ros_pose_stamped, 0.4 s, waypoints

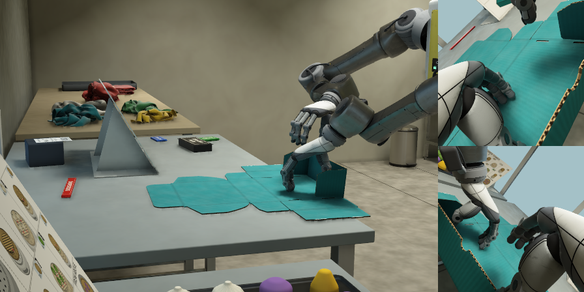R 524 -65 888, 34 19 -92, 81 44 39, 72, tips 11 6 134, 25 95 135, 6 95 135, -11 95 131. L 584 53 798, -1 -6 -100, -83 55 -2, 70, tips 11 -6 134, 25 -93 136, 6 -92 135, -11 -94 131. Base. Camera 1225 1448 1182, -27 -95 -18, -96 27 0
right_pose: {position: {x: 0.5238, y: -0.0651, z: 0.8879}, orientation: {x: 0.500, y: 0.843, z: 0.170, w: 0.099}}
right_gripper: {position: 0.0720}
right_thumb: {thumb_x: 0.0114, thumb_y: 0.0064, thumb_z: 0.1337}
right_index: {index_x: 0.0249, index_y: 0.0946, index_z: 0.1354}
right_middle: {middle_x: 0.0063, middle_y: 0.0947, middle_z: 0.1353}
right_ring: {ring_x: -0.0112, ring_y: 0.0953, ring_z: 0.1312}
left_pose: {position: {x: 0.5841, y: 0.0531, z: 0.7985}, orientation: {x: 0.473, y: -0.881, z: 0.023, w: 0.020}}
left_gripper: {position: 0.0700}
left_thumb: {thumb_x: 0.0113, thumb_y: -0.0061, thumb_z: 0.1338}
left_index: {index_x: 0.0245, index_y: -0.0928, index_z: 0.1356}
left_middle: {middle_x: 0.0063, middle_y: -0.0918, middle_z: 0.1347}
left_ring: {ring_x: -0.0114, ring_y: -0.0937, ring_z: 0.1312}
base: {forward: 0.0000, left: 0.0000, turn_left: 0.000}

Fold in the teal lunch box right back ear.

right_pose: {position: {x: 0.5644, y: -0.1061, z: 0.9254}, orientation: {x: 0.423, y: 0.872, z: 0.222, w: 0.105}}
right_gripper: {position: 0.0736}
right_thumb: {thumb_x: 0.0114, thumb_y: 0.0063, thumb_z: 0.1347}
right_index: {index_x: 0.0249, index_y: 0.0952, index_z: 0.1354}
right_middle: {middle_x: 0.0063, middle_y: 0.0953, middle_z: 0.1353}
right_ring: {ring_x: -0.0112, ring_y: 0.0958, ring_z: 0.1312}
left_pose: {position: {x: 0.5826, y: 0.0547, z: 0.7880}, orientation: {x: 0.471, y: -0.881, z: 0.044, w: -0.003}}
left_gripper: {position: 0.0655}
left_thumb: {thumb_x: 0.0114, thumb_y: -0.0116, thumb_z: 0.1339}
left_index: {index_x: 0.0245, index_y: -0.0924, index_z: 0.1355}
left_middle: {middle_x: 0.0063, middle_y: -0.0931, middle_z: 0.1355}
left_ring: {ring_x: -0.0114, ring_y: -0.0936, ring_z: 0.1312}
